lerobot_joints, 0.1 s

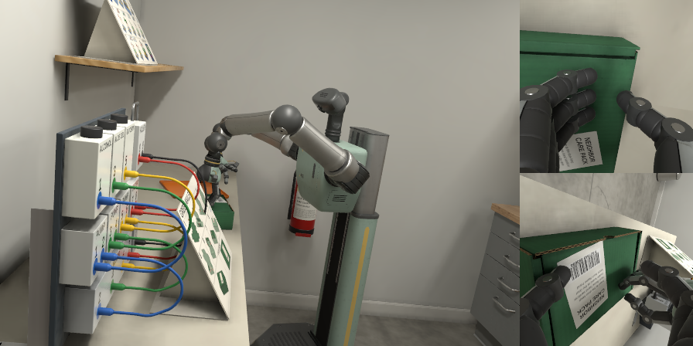R joints 111 60 -107 118 -38 36 67, 463 -88 970, -8 77 -63, -11 62 78, 71, tips 0 -46 145, 23 102 129, 0 43 147, -23 101 130. L joints 124 12 -117 93 -67 24 -12, 568 40 942, 15 0 -99, 99 -3 15, 20, tips 0 20 145, 23 -18 146, 0 -18 147, -23 -18 147. Torso joints 608. Base. Camera 912 1725 1451, -31 -93 -21, -95 29 13
{"right_j1.pos": 110.5, "right_j2.pos": 60.4, "right_j3.pos": -107.4, "right_j4.pos": 117.6, "right_j5.pos": -38.1, "right_j6.pos": 36.5, "right_j7.pos": 67.1, "right_grip.pos": 57, "right_thumb_x.pos": 0.0, "right_thumb_y.pos": -46.2, "right_thumb_z.pos": 144.5, "right_index_x.pos": 23.0, "right_index_y.pos": 102.5, "right_index_z.pos": 129.0, "right_middle_x.pos": 0.0, "right_middle_y.pos": 42.9, "right_middle_z.pos": 146.5, "right_ring_x.pos": -23.0, "right_ring_y.pos": 101.3, "right_ring_z.pos": 130.4, "left_j1.pos": 124.3, "left_j2.pos": 11.8, "left_j3.pos": -117.0, "left_j4.pos": 92.9, "left_j5.pos": -67.1, "left_j6.pos": 24.3, "left_j7.pos": -11.7, "left_grip.pos": 16, "left_thumb_x.pos": 0.0, "left_thumb_y.pos": 19.9, "left_thumb_z.pos": 144.9, "left_index_x.pos": 23.0, "left_index_y.pos": -18.0, "left_index_z.pos": 146.5, "left_middle_x.pos": 0.0, "left_middle_y.pos": -18.1, "left_middle_z.pos": 146.5, "left_ring_x.pos": -23.0, "left_ring_y.pos": -18.1, "left_ring_z.pos": 146.5, "t1.pos": 607.5, "forward.pos": 0.0, "left.pos": 0.0, "turn_left.pos": 0.0}

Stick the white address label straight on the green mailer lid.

{"right_j1.pos": 109.6, "right_j2.pos": 60.1, "right_j3.pos": -107.4, "right_j4.pos": 117.4, "right_j5.pos": -37.0, "right_j6.pos": 36.5, "right_j7.pos": 67.3, "right_grip.pos": 61, "right_thumb_x.pos": 0.0, "right_thumb_y.pos": -50.7, "right_thumb_z.pos": 145.5, "right_index_x.pos": 23.0, "right_index_y.pos": 102.4, "right_index_z.pos": 129.1, "right_middle_x.pos": 0.0, "right_middle_y.pos": 43.2, "right_middle_z.pos": 146.5, "right_ring_x.pos": -23.0, "right_ring_y.pos": 102.6, "right_ring_z.pos": 129.2, "left_j1.pos": 123.1, "left_j2.pos": 11.4, "left_j3.pos": -117.6, "left_j4.pos": 93.4, "left_j5.pos": -66.4, "left_j6.pos": 22.9, "left_j7.pos": -11.0, "left_grip.pos": 23, "left_thumb_x.pos": 0.0, "left_thumb_y.pos": 20.2, "left_thumb_z.pos": 145.6, "left_index_x.pos": 23.0, "left_index_y.pos": -25.2, "left_index_z.pos": 149.4, "left_middle_x.pos": 0.0, "left_middle_y.pos": -26.4, "left_middle_z.pos": 150.2, "left_ring_x.pos": -23.0, "left_ring_y.pos": -33.5, "left_ring_z.pos": 150.3, "t1.pos": 606.0, "forward.pos": 0.0, "left.pos": 0.0, "turn_left.pos": 0.0}
